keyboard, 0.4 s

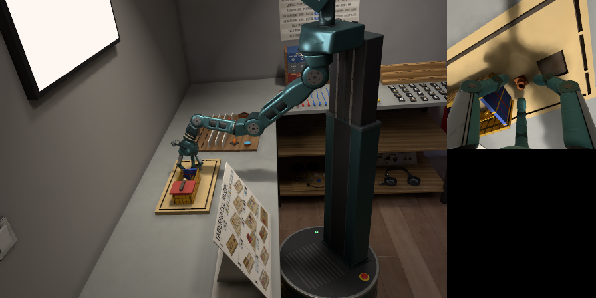R -260 939 1528, 0 100 -1, 89 1 46, 50, tips 0 -34 153, 28 16 152, -28 16 152. Base. Camera 992, -6 48 87, 99 11 0

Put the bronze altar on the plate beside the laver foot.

> d2 r23 w12 e2 z17 thumb 0 -2 0 index 2 1 0 middle -2 1 0
